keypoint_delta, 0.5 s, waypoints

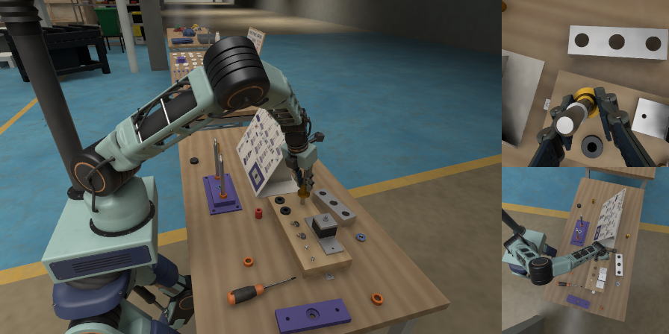R 189 568 801, 25 94 24, 70 0 -71, 27. Base. Camera 699, 0 53 85, 100 0 0

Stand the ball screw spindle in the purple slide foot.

R500485500508501491490501508 B500500500
